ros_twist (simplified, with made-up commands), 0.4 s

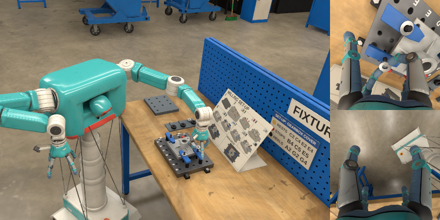R 289 -360 166, -1 0 -100, -17 98 0, 126, tips 0 -73 123, 72 0 123, 0 72 123, -72 0 123. L 617 226 99, 0 0 -100, -66 -76 0, 19, tips 0 17 111, 82 0 119, 0 -16 111, -84 0 118. Base. Camera 1200 -866 1079, -51 68 -53, 77 63 6

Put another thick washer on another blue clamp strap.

right_twist: {linear: {x: 0.000, y: 0.000, z: 0.000}, angular: {x: 0.00, y: 0.00, z: 0.00}}
right_gripper: {position: 0.126}
right_thumb: {thumb_x: 0.000, thumb_y: 0.000, thumb_z: 0.000}
right_index: {index_x: 0.000, index_y: 0.000, index_z: 0.000}
right_middle: {middle_x: 0.000, middle_y: 0.000, middle_z: 0.000}
right_ring: {ring_x: 0.000, ring_y: 0.000, ring_z: 0.000}
left_twist: {linear: {x: 0.000, y: 0.000, z: -0.038}, angular: {x: 0.00, y: 0.00, z: 0.00}}
left_gripper: {position: 0.005}
left_thumb: {thumb_x: 0.000, thumb_y: 0.000, thumb_z: 0.000}
left_index: {index_x: 0.000, index_y: 0.000, index_z: 0.000}
left_middle: {middle_x: 0.000, middle_y: 0.000, middle_z: 0.000}
left_ring: {ring_x: 0.000, ring_y: 0.000, ring_z: 0.000}
cmd_vel: {linear: {x: 0.000, y: 0.000}, angular: {z: 0.000}}
